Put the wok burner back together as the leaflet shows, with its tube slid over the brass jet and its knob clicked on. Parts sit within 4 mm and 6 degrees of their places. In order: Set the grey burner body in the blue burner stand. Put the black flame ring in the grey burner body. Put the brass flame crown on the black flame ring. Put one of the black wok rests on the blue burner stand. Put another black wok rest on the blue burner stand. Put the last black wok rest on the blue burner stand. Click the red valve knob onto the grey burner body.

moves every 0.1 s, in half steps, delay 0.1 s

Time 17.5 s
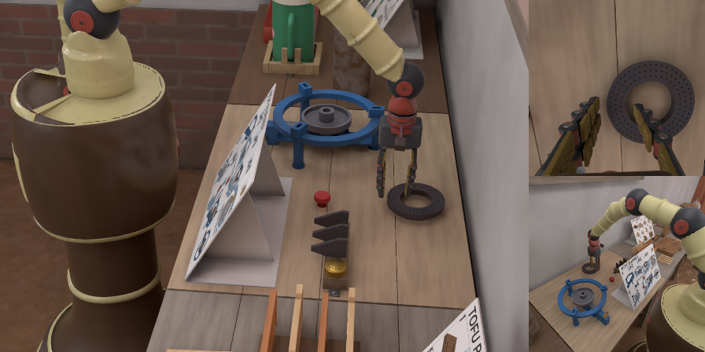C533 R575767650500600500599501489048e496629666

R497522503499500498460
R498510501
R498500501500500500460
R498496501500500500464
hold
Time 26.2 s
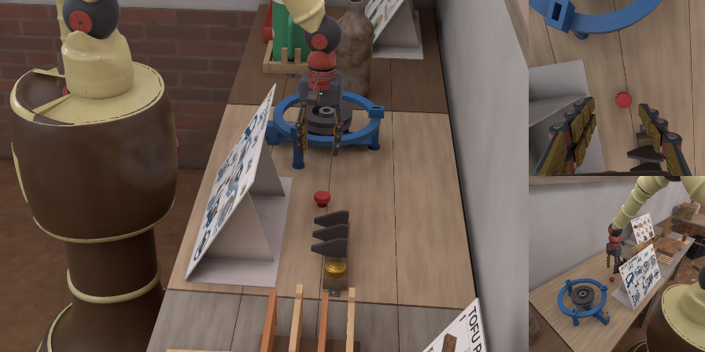C533 R530742654500600500597500477062e465592670

R505504397499506498500
R505504397497506500500
R507504396497506500500
R507504396497506500500
R507506396497506500500
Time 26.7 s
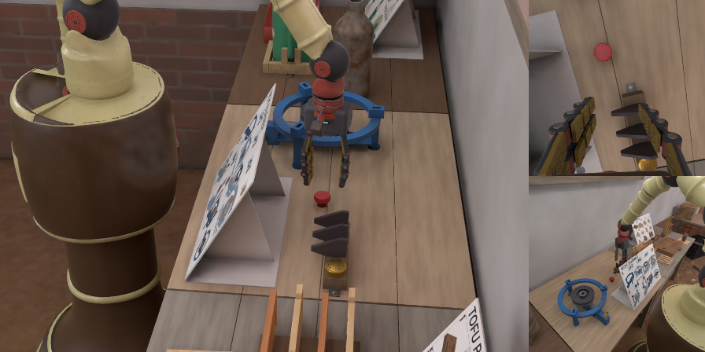C533 R532744622500600501596500471062e467599652

R505506397497506500500
R505508397499506498500
R505514397499506498500
R503522401497506500500
R505538415497504500500
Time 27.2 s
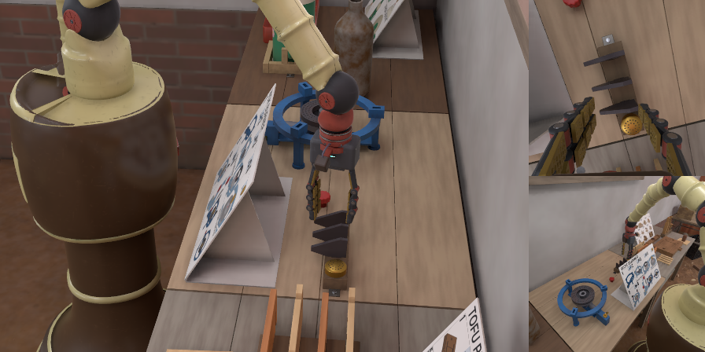C533 R534747596500600501594500466062e469607639

R503552432
R499552462497502500500
R500540484
R499520498
R498504504499500498500
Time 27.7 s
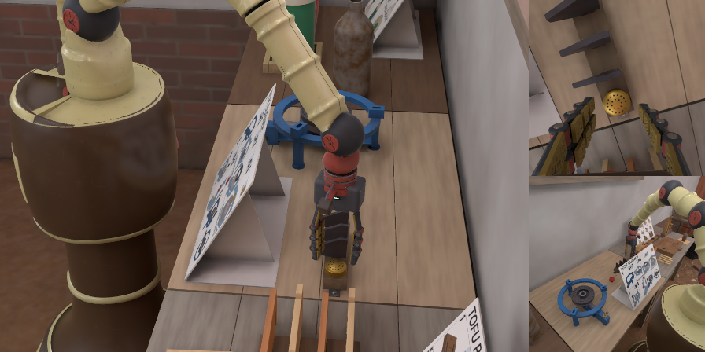C533 R535760580500600500593500464062e473620629

hold
R498496501
hold
hold
R497496503
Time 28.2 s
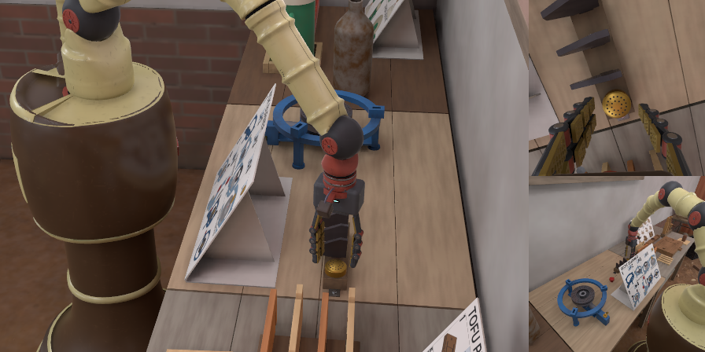C533 R535761580500600500593500464062e473621628

R497496505
hold
hold
hold
R498510501
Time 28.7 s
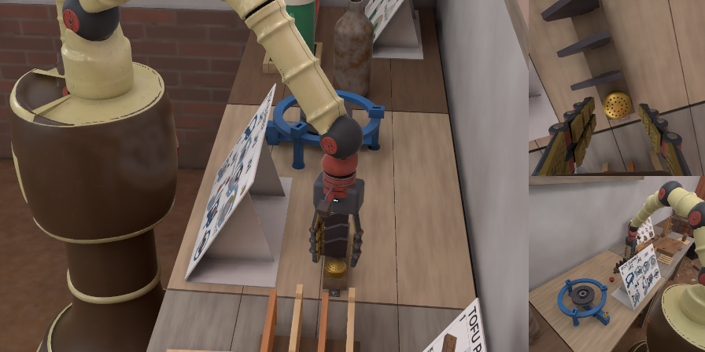C533 R535761580500600500593500464062e473621629

R498522501500500500460
R498526504500500500460
R500520503499500498460
R497510503
hold
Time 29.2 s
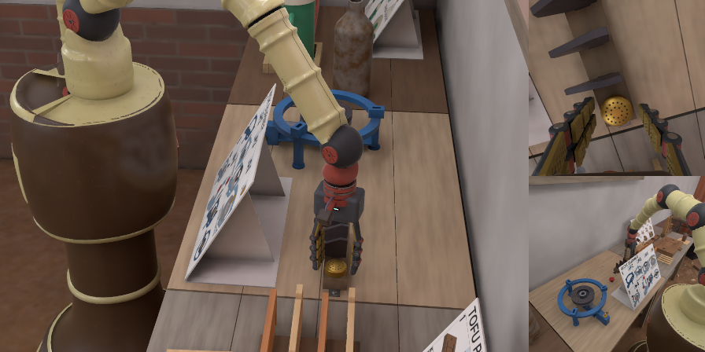C533 R535767581500600500593500464062e475625628

R496494501500500500460
R497496503500500500460
R498498501500500500460
R498498501500500500490
R498498501500500500490
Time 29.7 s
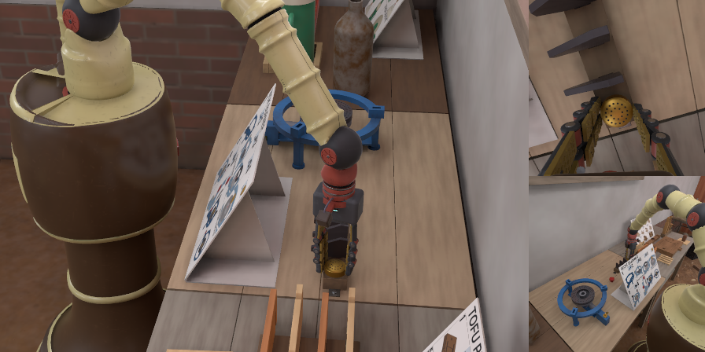C533 R535767581500600500593500464044e475625628

R498498501500500500490
hold
hold
R498478501
R498458501
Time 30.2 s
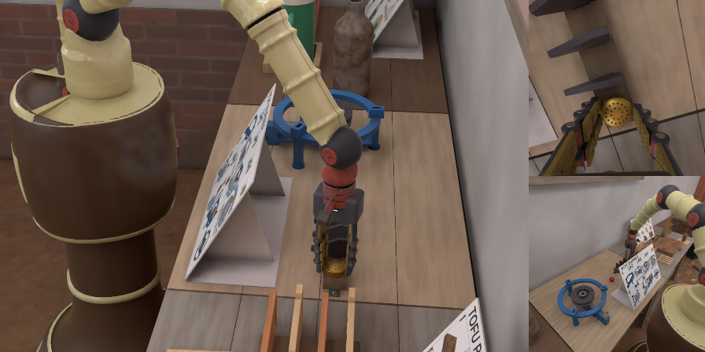C533 R535766581500600500593500464044e474624628

R498438504
R496426511500502500500
R497414528500508500500
R500410550500512500500
R502424577501516502500
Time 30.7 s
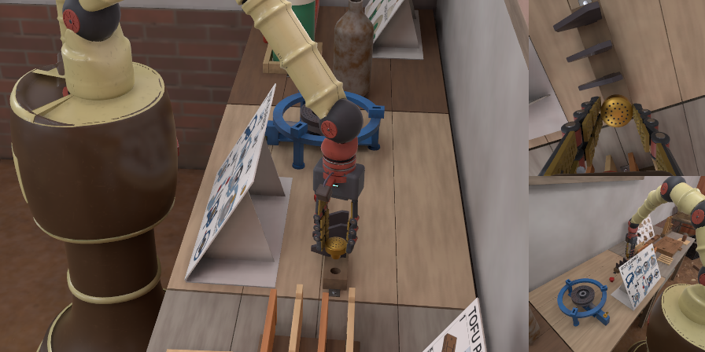C533 R535748585501600499592499460044e469609635

R501446595501522502500
R502468605501524502500
R501480608503524500500
R501488611503526500500
R500492612502526499500
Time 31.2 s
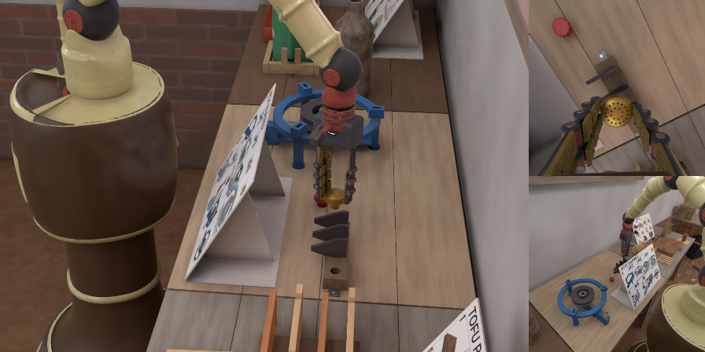C533 R536738608501600499583499444044e467599648

R500494612500526500500
R500492612501526502500
R500492612503524500500
R501494611502524499500
R501494611502526499500
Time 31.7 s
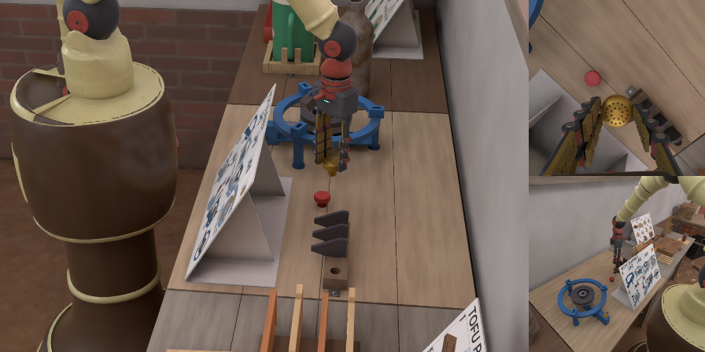C533 R536737639500600499566499425044e466593664

R501492611503526500500
R498492611501524502500
R501494611501524502500
R501494611502526499500
R501494611502526499500
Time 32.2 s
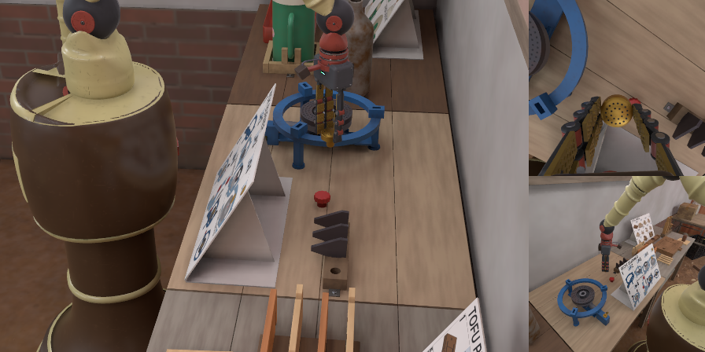C533 R537736672500600498544499410044e465590682

R500492612503524500500
R501492611503524500500
R501494611502524499500
R500498609502522499500
R502504605503516500500
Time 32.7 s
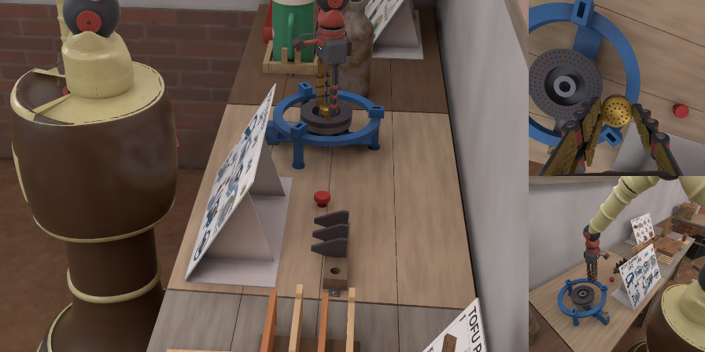C533 R538735700500600498524498403044e465590693

R501512595503510500500
R501520564503506500500
R498524533
R499514511
hold
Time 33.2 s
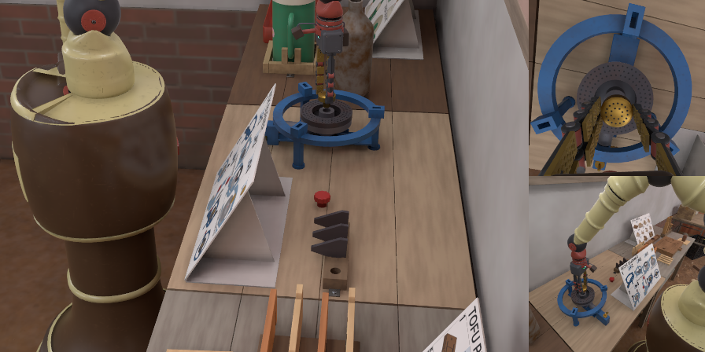C533 R538741721500600499515499401044e468594704

hold
hold
hold
hold
R499498496
R501498494
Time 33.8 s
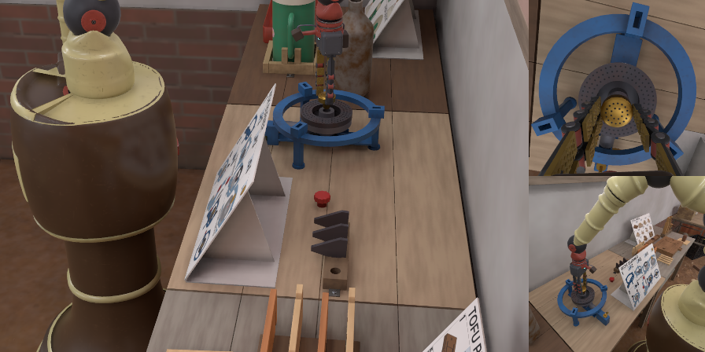C533 R538741721500600500515500401044e468594704

hold
hold
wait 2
R497498497
R497502497
R497506497
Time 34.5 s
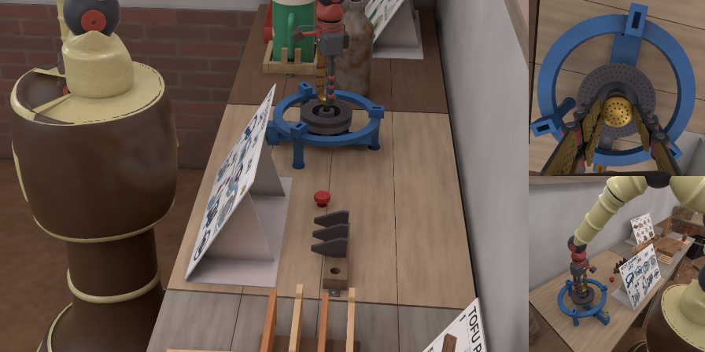C533 R538741721500600500515500401044e469595704

R497508497
R499506498
R499506498
R497508497
R497508497
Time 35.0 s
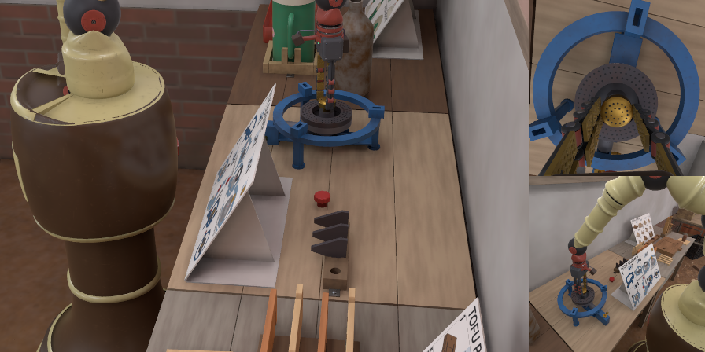C533 R538745721500600500515500401044e470597704

R499506498
R499506498
R497508497
R497508497
R499506498
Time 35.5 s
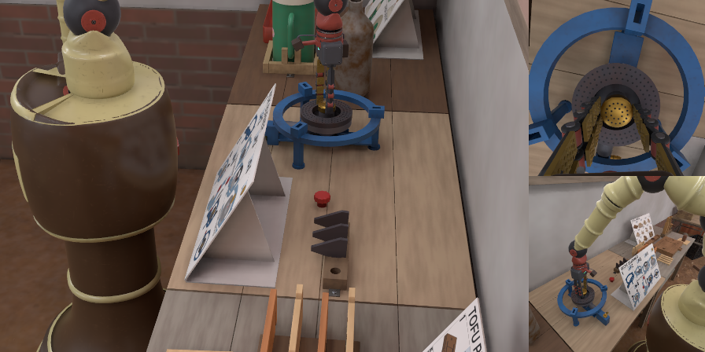C533 R538747721500600500515500401044e472598704

hold
hold
R497500497501500502512
hold
R497500497500500500500
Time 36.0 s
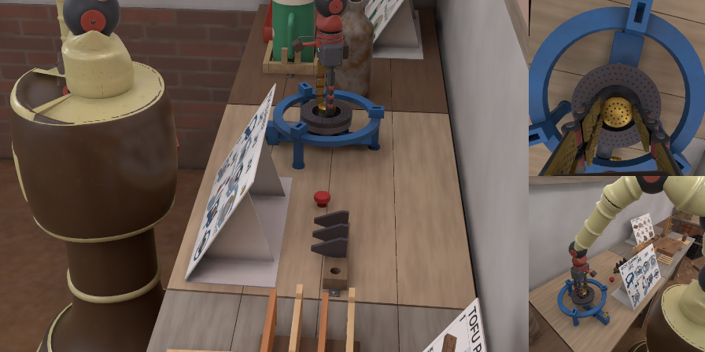C533 R538748721500600500515500401044e472599704

hold
hold
hold
R497494500500500500471
R499478498
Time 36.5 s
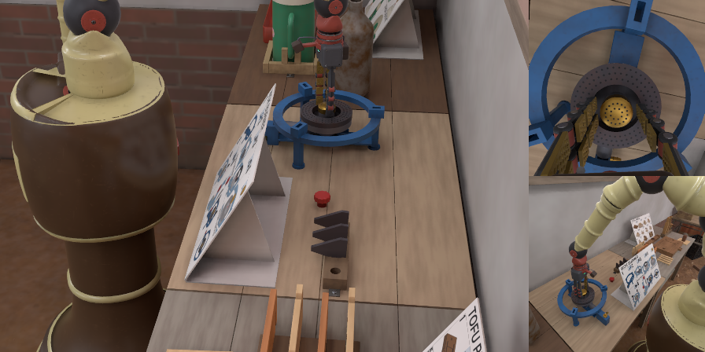C533 R538748721500600500515500401056e472599704

R499460493
R499456462500502500500
R497464424500504500500
R501478401500506500500
R501494392500506500500
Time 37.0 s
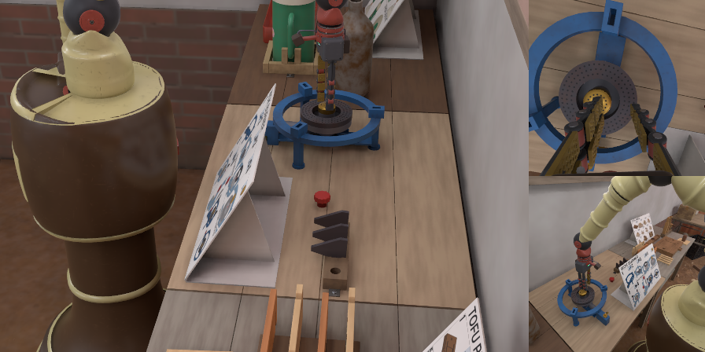C533 R538739707500600500513500401030e468593697

R500506391500508500500
R500510391500510500500
R498510392497508500500
R499510392497508500500
R499510392497510500500
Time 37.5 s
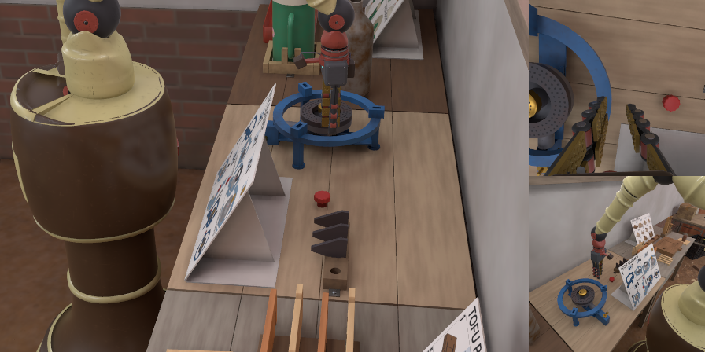C533 R539742680500600501506501400027e469594685

R499510392497510500500
R498510392497508500500
R498510392499508498500
R500510393499508498500
R500510393497508500500
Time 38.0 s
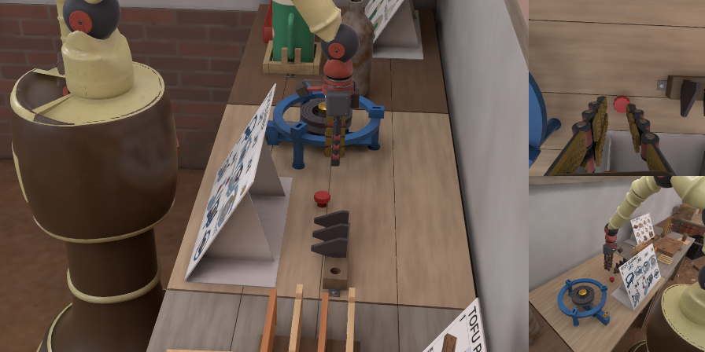C533 R539746647500600501496501400027e471598666

R500512393497510500500
R500516396497508500500
R497528403497506500500
R498540416497504500500
R499550449
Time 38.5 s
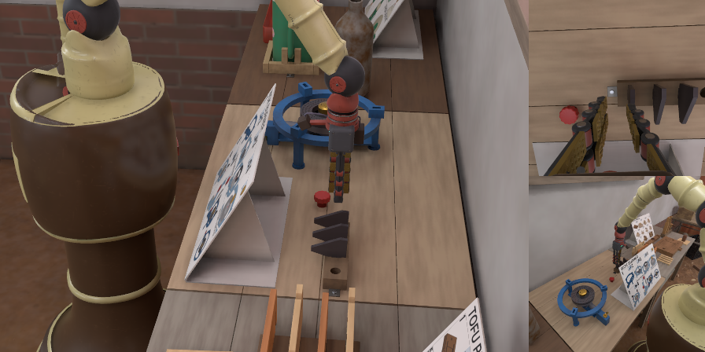C533 R539753620500600501490500401027e474607650

R499552483
R497546503
R498536507
R498520504
hold
